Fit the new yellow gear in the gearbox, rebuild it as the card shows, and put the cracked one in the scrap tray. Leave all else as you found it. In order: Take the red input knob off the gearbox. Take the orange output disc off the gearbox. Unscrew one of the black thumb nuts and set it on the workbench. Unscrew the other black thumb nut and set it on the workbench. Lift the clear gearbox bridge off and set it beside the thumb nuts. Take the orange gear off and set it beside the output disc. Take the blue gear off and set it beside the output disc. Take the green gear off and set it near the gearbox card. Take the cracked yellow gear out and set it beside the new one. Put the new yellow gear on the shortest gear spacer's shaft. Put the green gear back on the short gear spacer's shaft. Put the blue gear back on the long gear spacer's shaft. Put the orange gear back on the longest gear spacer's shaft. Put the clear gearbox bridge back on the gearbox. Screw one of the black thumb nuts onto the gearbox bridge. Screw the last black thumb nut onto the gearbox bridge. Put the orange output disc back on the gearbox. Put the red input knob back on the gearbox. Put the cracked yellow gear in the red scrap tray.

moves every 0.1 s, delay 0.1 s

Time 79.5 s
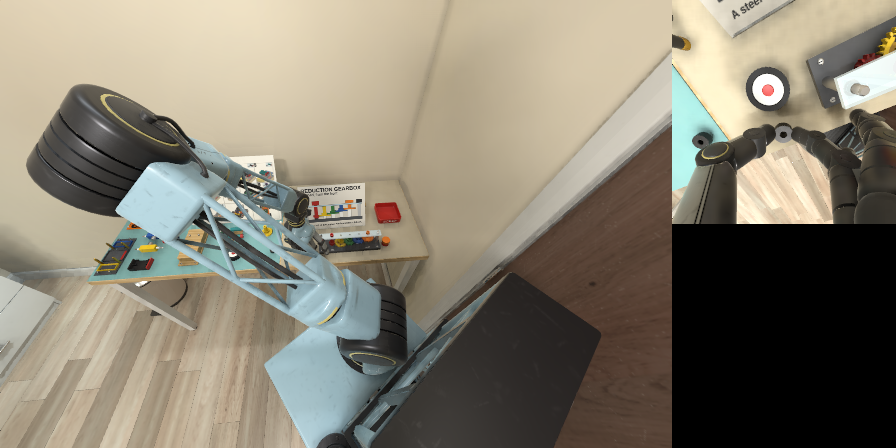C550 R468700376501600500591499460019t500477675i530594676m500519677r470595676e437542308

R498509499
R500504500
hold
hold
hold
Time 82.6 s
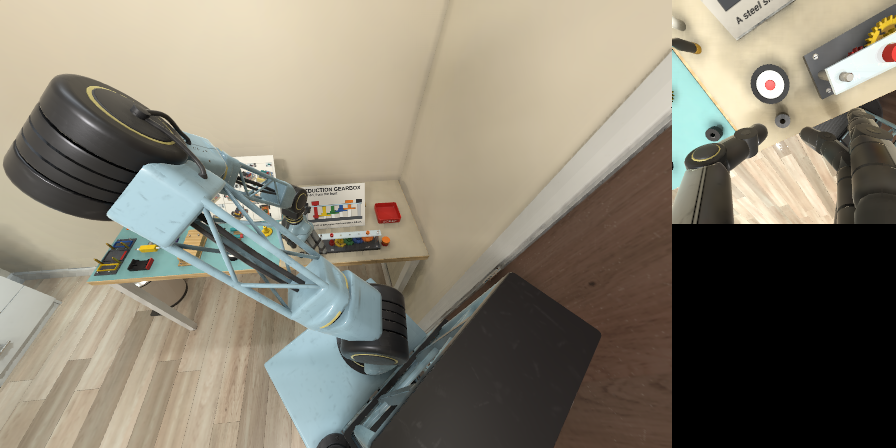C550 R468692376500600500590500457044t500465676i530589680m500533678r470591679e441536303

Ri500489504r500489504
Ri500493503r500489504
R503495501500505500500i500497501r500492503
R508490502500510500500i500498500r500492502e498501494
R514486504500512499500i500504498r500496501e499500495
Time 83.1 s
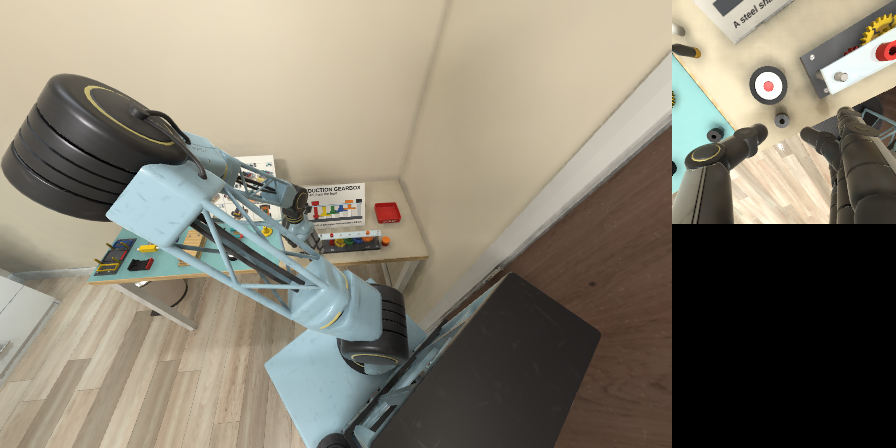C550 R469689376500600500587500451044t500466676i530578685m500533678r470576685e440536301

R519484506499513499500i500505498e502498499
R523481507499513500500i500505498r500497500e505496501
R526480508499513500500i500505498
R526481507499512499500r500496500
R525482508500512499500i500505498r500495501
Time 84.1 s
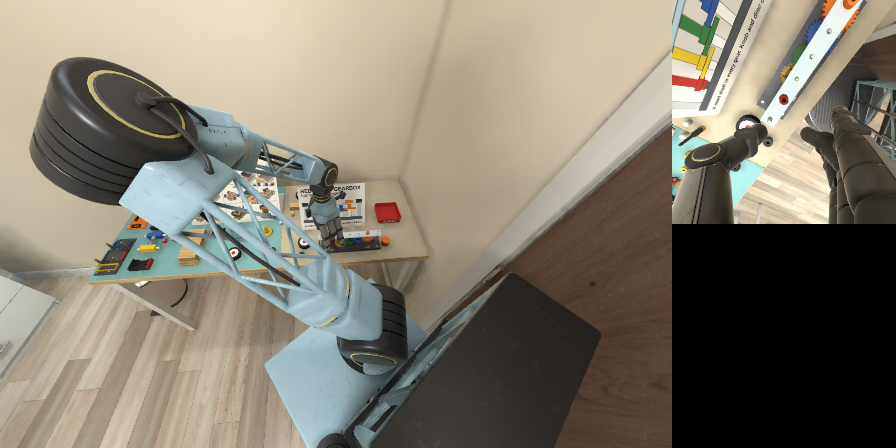C550 R495674384501600498555497417044t500465676i530574686m500533678r470564686e444535308

R525507508500513499500r500497500
R525510508500512499500
R525511508500512500500i500504498r500497500
R525513508499513500500i500501499r500497500
R524514507499513499500i500498500e498516532
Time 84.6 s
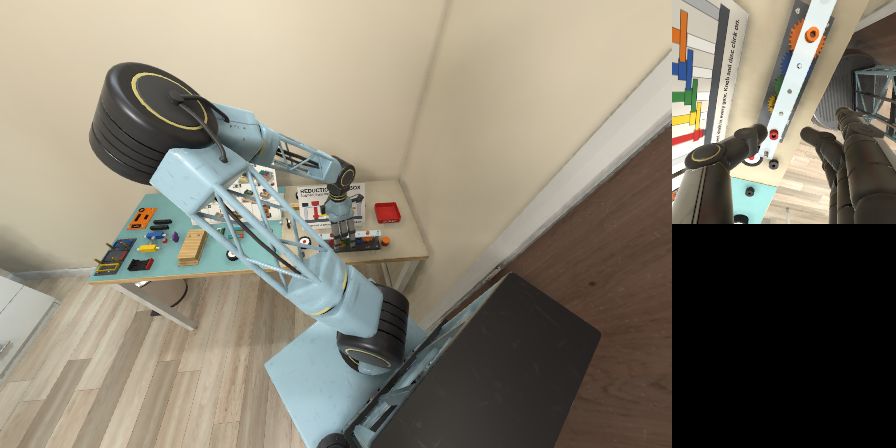C550 R508679388501600496534496406044t500465676i530579684m500533678r470560686e444540323

R524514507500512499500i500495501r500497500e499517531
R521514507500512500500i500494501
R517512505500513500500i500494501r500498499
R511509504500512499500i500494501r500498499
R505504501500507499500i500494501r500497499
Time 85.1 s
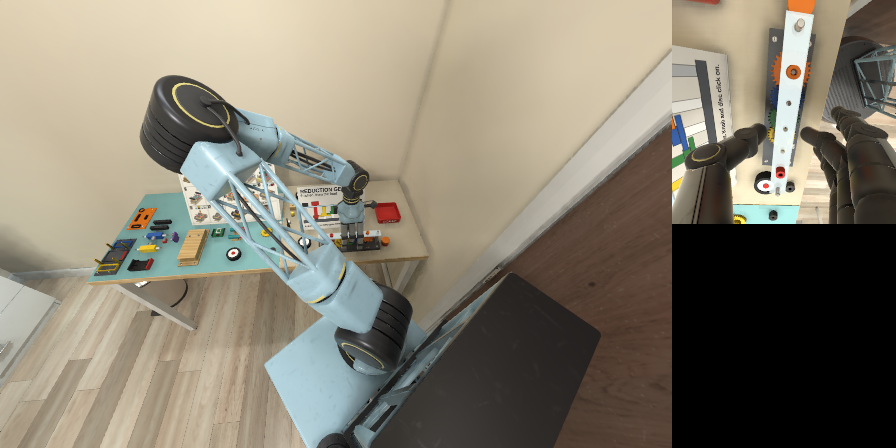C550 R518686391501600495511495401044t500465676i530571685m500533678r470556686e444548337

Ri500494501r500496500
Ri500495500r500495500
Ri500496500r500496499
Ri500496500r500497499
Ri500495500r500497499
R500500500r500496499
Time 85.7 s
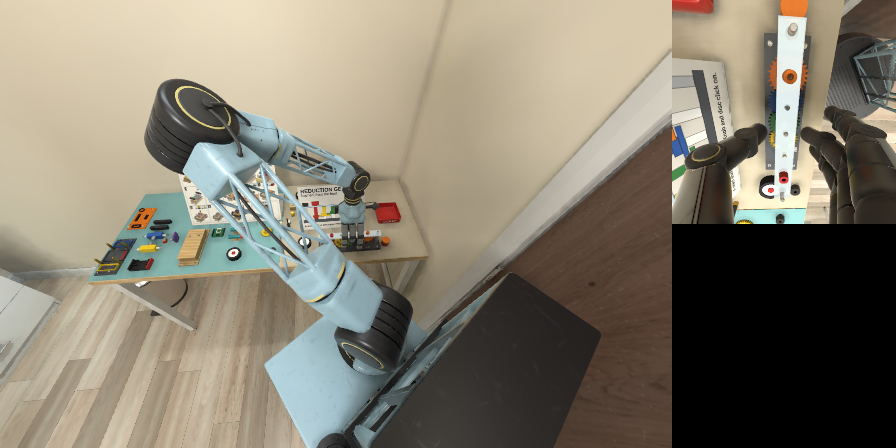C550 R518686391501600495509495401044t500465676i530561686m500533678r470549684e444548337

Ri500496500r500496499
Ri500496500r500496499
Ri500496500r500496499
R500500500500501500500i500496500r500496499
Rr500496499
Ri500497499r500497499
Rr500497499
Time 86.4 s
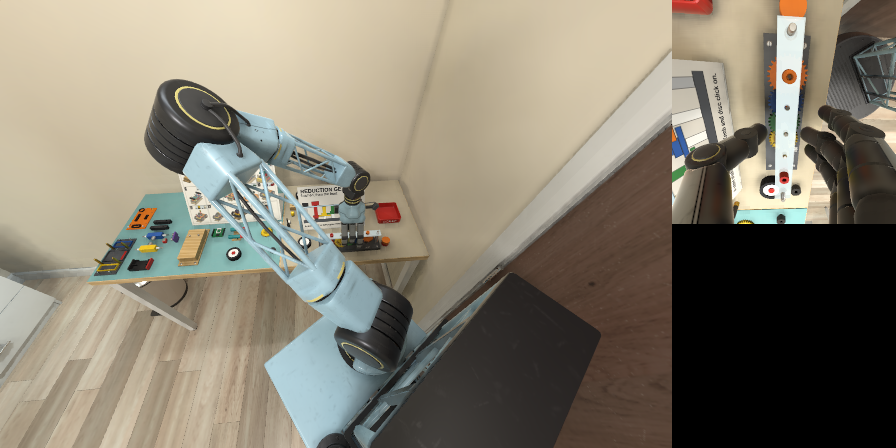C550 R518686391501600495508495400044t500465676i530553685m500533678r470540682e444548338

Ri500497499r500497499
Ri500496499r500497499
Ri500496499r500497499
Ri500496499r500497499
Ri500496499r500497498
Ri500496499
Ri500496499r500497498
Ri500496499
R500500500500501500500i500496499
Ri500496499
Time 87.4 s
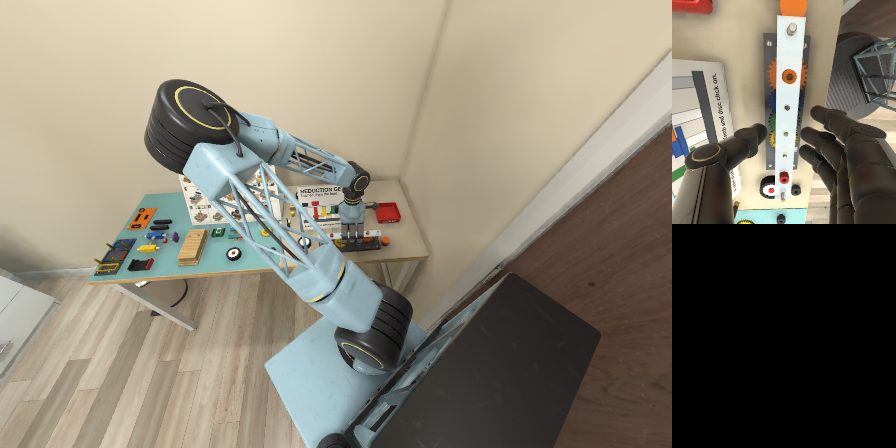C550 R518686391501600495508495400044t500465676i530543683m500533678r470533678e444548338

Ri500497499
Ri500497499
Ri500497499
Ri500497499
Ri500497498
hold
Ri500498498
R500500500500501500500i500497498
hold
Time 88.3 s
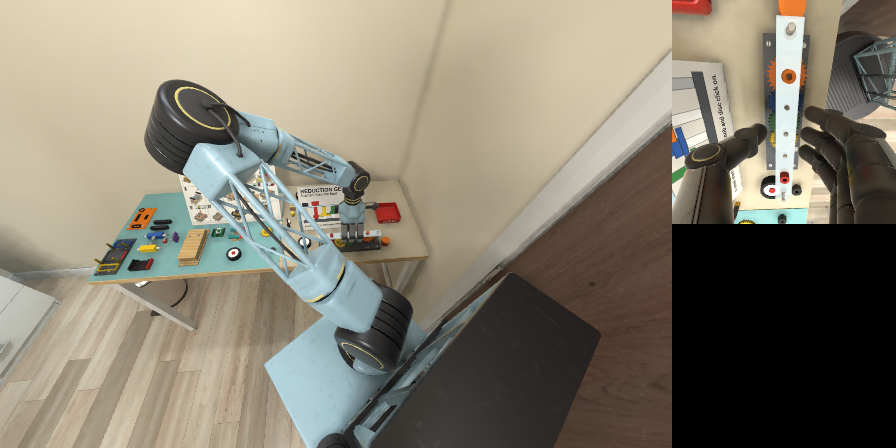C550 R518686391501600495507495400044t500465676i530535679m500533678r470533678e443549338

hold
Rt500511500i500494501m500494501r500494500
Rt500509501i500495501m500495501r500494501
Rt500510501i500495501m500494501r500494501
Rt500511500i500493500m500493500r500493500
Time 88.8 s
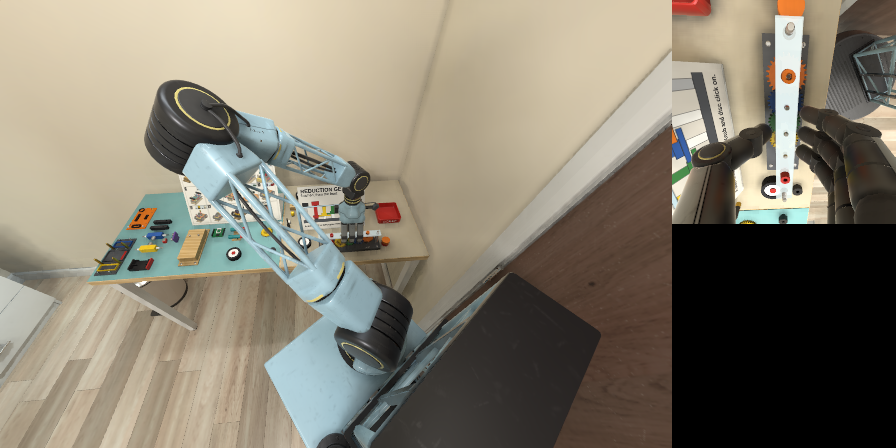C550 R518686391501600495507495400031t500474677i530528679m500528679r470528679e443549338

Rt500512498i500493499m500493499r500492499
Rt500513498i500492499m500492499r500492498
Rt500514496i500492499m500491498r500492498
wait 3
Rr500492498
hold
R500498500
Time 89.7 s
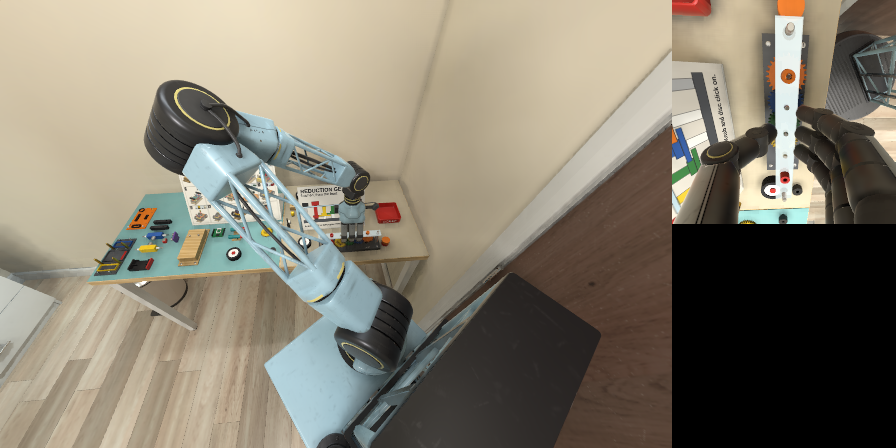C550 R518686391501600495507495400023t500479678i530524680m500525679r470526679e443549338

R500494500
R500488500
R498482499
R493476499500502500500
R484475497500504500500
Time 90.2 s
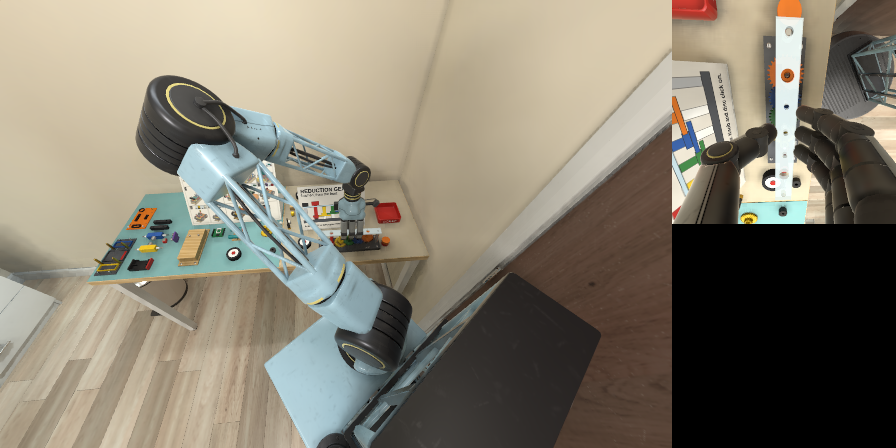C550 R517679391501600496506495400023t500479678i530523680m500525679r470526679e443545331

R471477494499504500500
R463482493499504500500e482500462
R460487493499503500500e481503462
R458491493500503500500e483506464
R458495493500504501500e484506466
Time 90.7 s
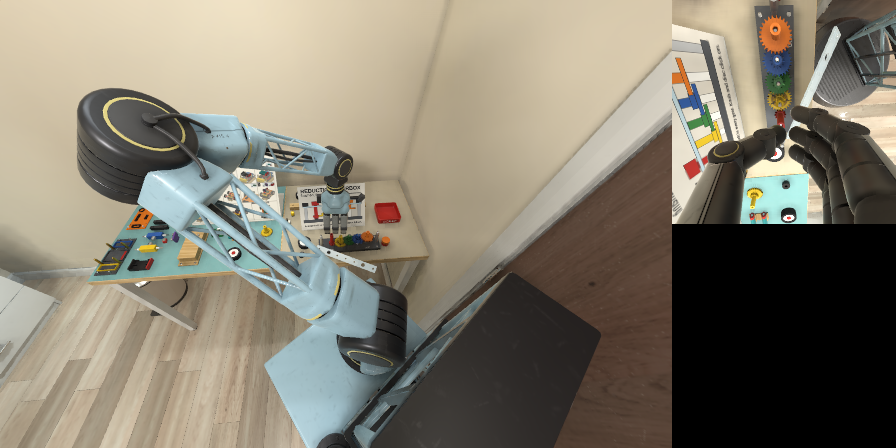C550 R499669388501600495499495400002t500491673i530517678m500517677r470518677e435545311

R458500493500504501500
R458506493499503500500
R458512492499503500500
R459519493500504501500
R459525493500504501500
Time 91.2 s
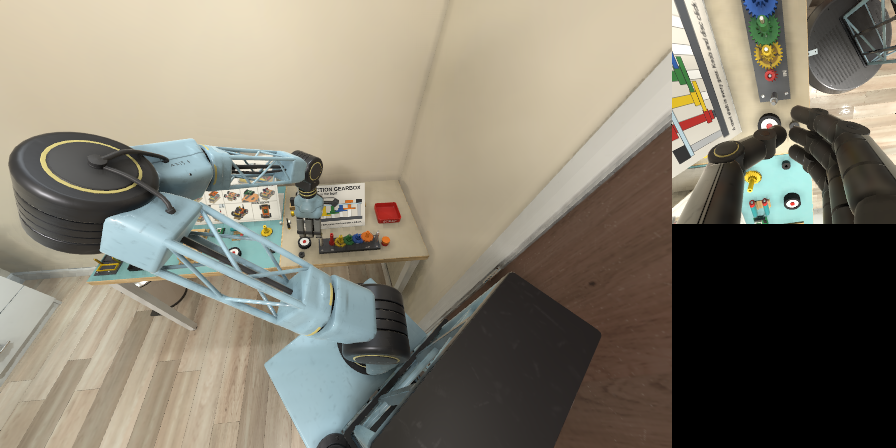C550 R476674384501600495492495400002t500491673i530517678m500517677r470518677e426551297

R458532493500503501500
R458538493500503501500e481525490
R461540493500504501500e480528492
R468537494500504501500
R477530496501503501500
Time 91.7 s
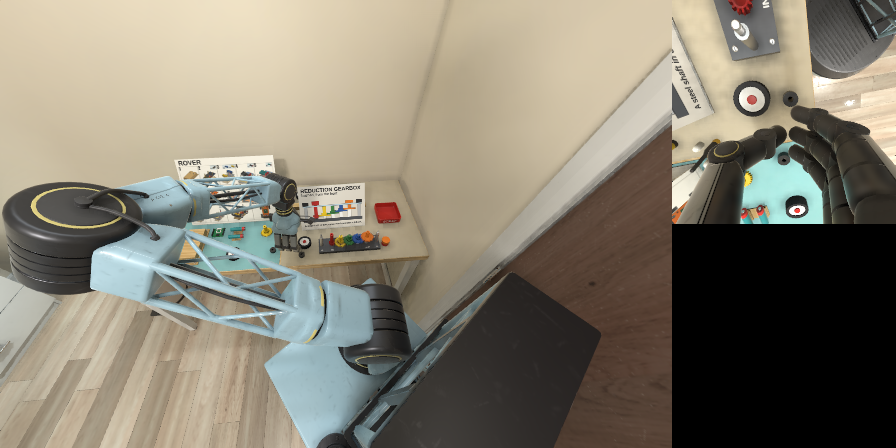C550 R455693380501600494485495401002t500491673i530517678m500517677r470518677e417565292

R487522498501502501500
R495513499
R499507500
hold
hold
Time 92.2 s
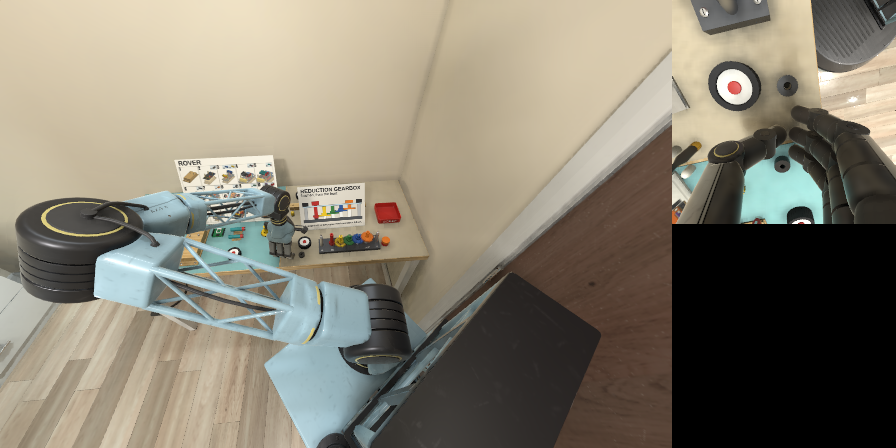C550 R452700379500600495483495402002t500491673i530517678m500517677r470518677e414569292

hold
R501490500
R500479499
R498469491e509482479
R496465482e512480468
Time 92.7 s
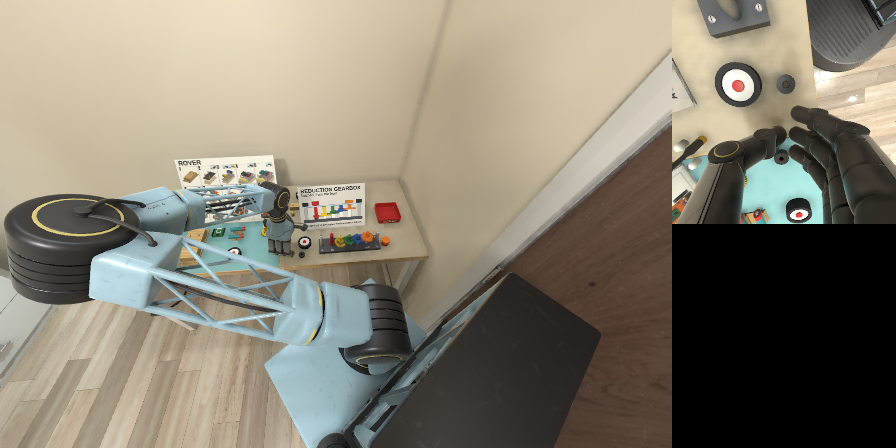C550 R451692378499600495483495402002t500491673i530517678m500517677r470518677e417564288

R492472468e513481457
R489483457e513485450
R488489452e514488447
R488490452499500499500e516490447
R488489452e519491447
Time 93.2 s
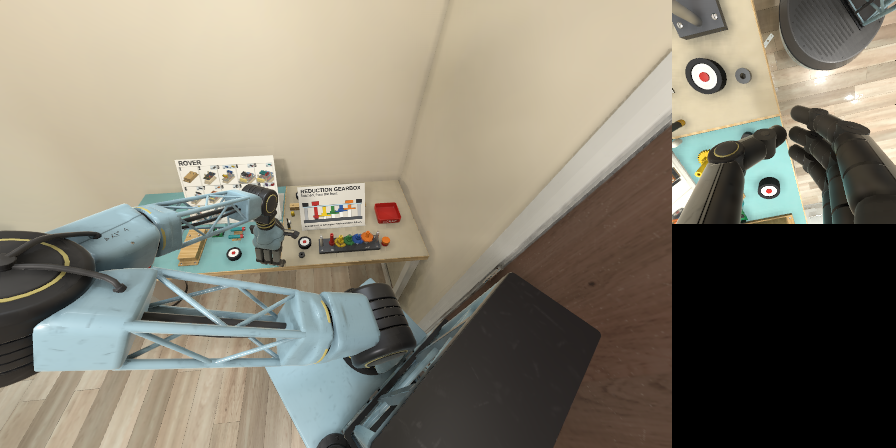C550 R446682356500600496483496402002t500491673i530517678m500517677r470518677e425555261

R487489452e523492447
R488490453499500500500e524494448
R490490457
R493493472
hold
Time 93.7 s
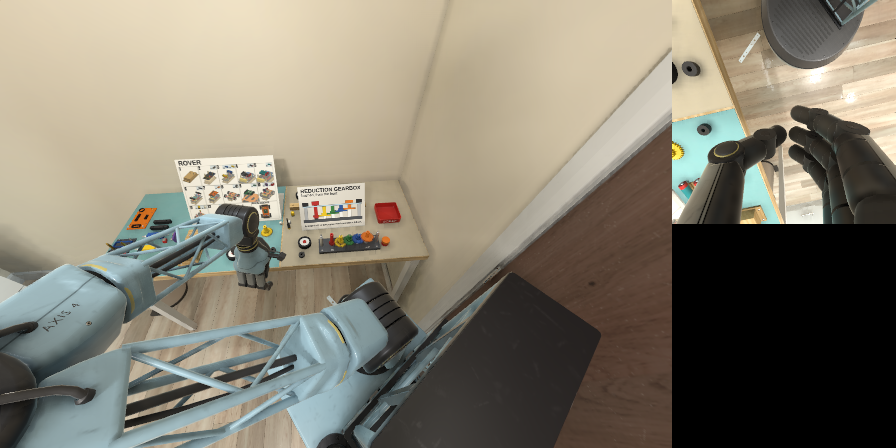C550 R440677334500600496483496402002t500491673i530517678m500517677r470518677e437552236

hold
R500501501
hold
hold
hold
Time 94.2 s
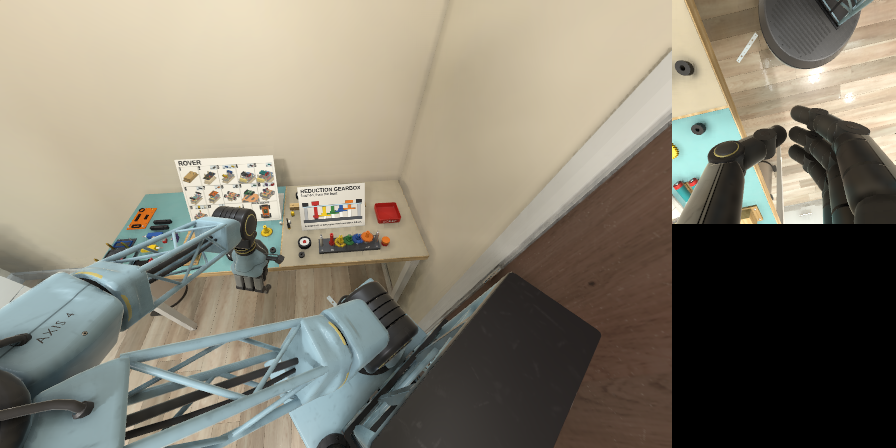C550 R440677334500600495483495402002t500491673i530517678m500517677r470518677e437552236

R500501500
R500504500e500505500
R501508500e500509500
R501511500e501512500
R500513500e500514500
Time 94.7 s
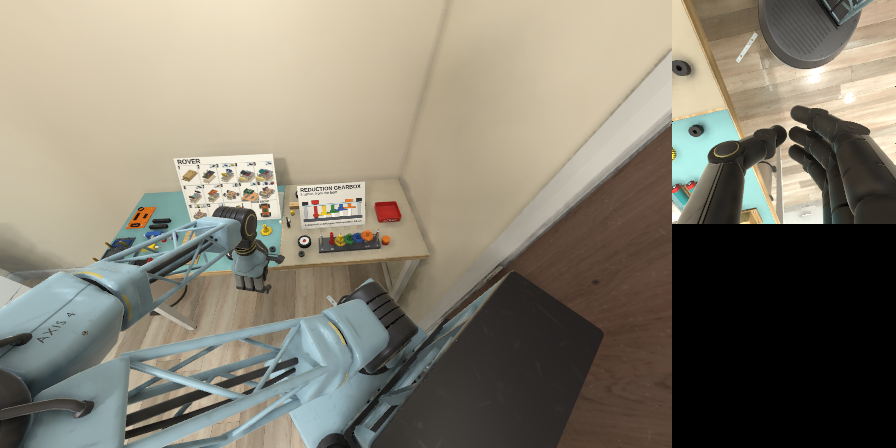C550 R440677334500600495483495402002t500491673i530517678m500517677r470518677e437552236

R500517500e500517500
R500520500e500520500
R500523500e499522501
R500525501e497522502
R500524501e498522502
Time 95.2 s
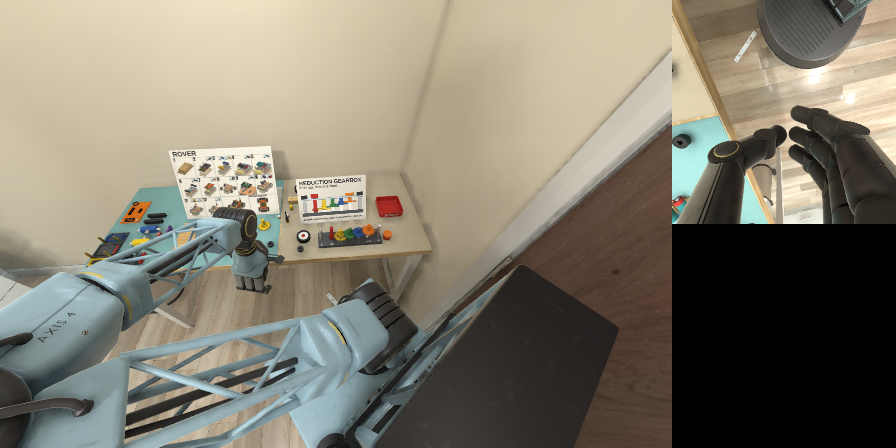C550 R440678334500600495483495402002t500491673i530517678m500517677r470518677e436552237

R501522500e500522500
R501520499e501521499
R500520500e500520500
R500520501e500520501
R500521500e500521500
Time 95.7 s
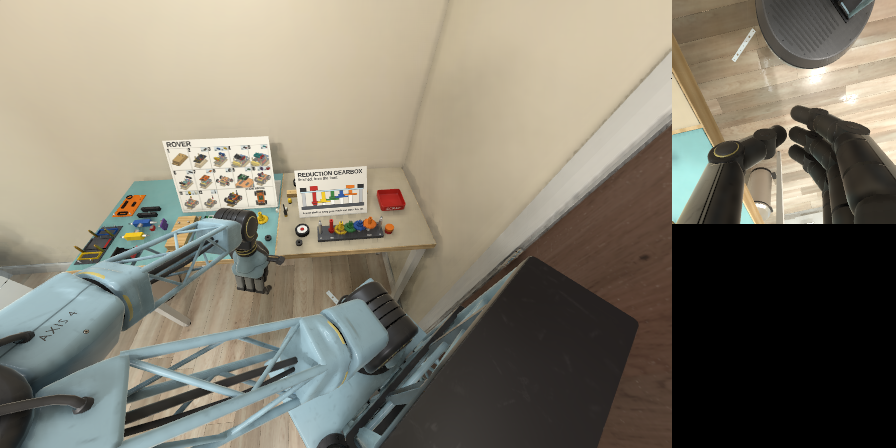C550 R440679334500600495483495402002t500491673i530517678m500517677r470518677e436552237

R500520500e501521499
R500520500e501521500
R500522500e500521500
R500521500e500521500
R500520500e500521500
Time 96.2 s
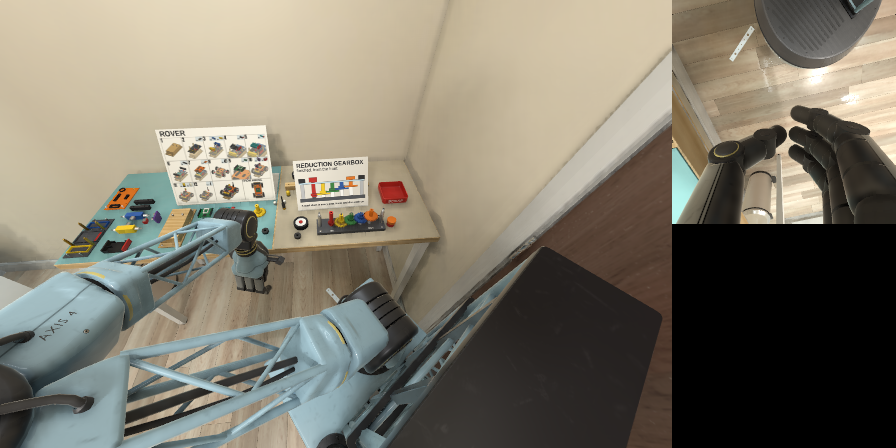C550 R440679334500600495483495402002t500491673i530517678m500517677r470518677e436552237

R501519500e500520500
R501520500e500520500
R500520500e500520500
R500520500e500520500
R500519500e500520500
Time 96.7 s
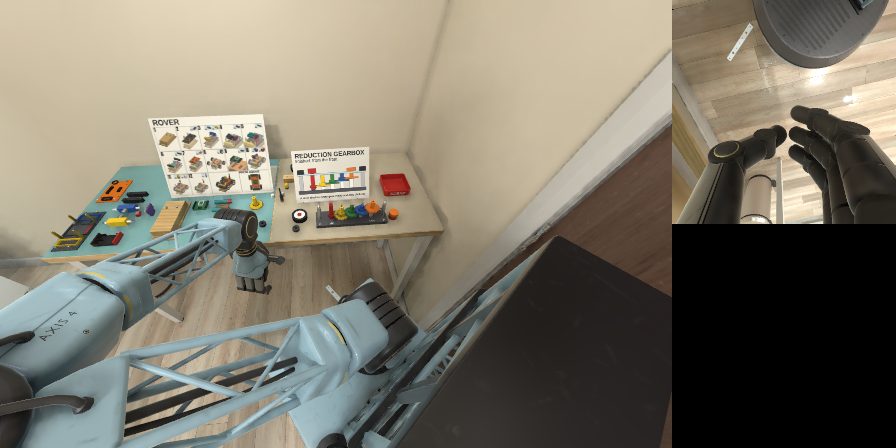C550 R440679334500600495483495402002t500491673i530517678m500517677r470518677e436553237

R500520500e500520500
R500520500e500520500
R500520501e500520500
R500519501e501520500
R500521500e500521500
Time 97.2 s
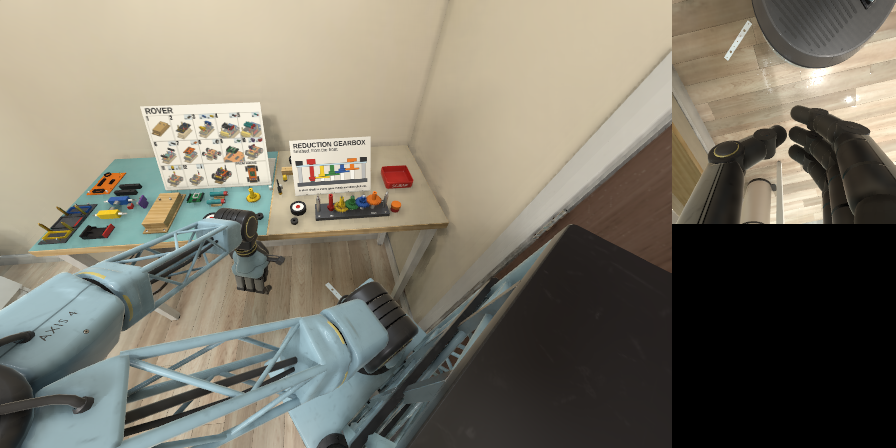C550 R440678334500600495483495402002t500491673i530517678m500517677r470518677e436552237

R501521499e500521500
R501520500e500520500
R500519500e501520500
R500520500e500521500
R500521500e500521500
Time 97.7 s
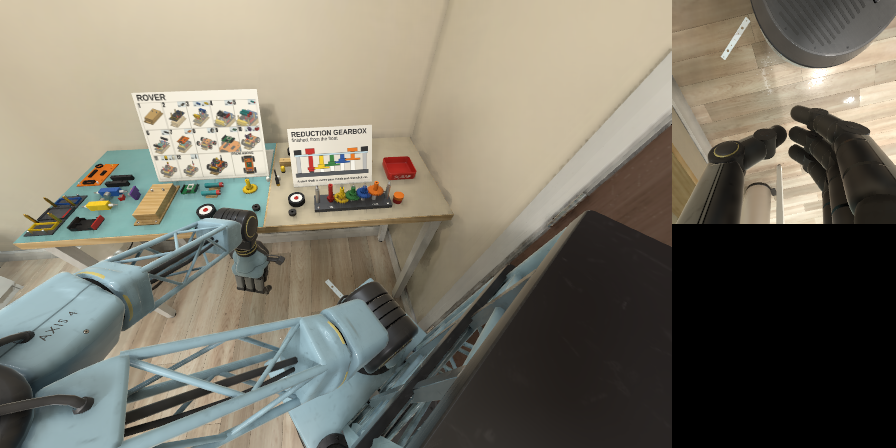C550 R440678334500600495483495402002t500491673i530517678m500517677r470518677e436552237

R500521500e500521501
R500521500e500521500
R500520500e500521500
R500519500e500520500
R500519500e500519500
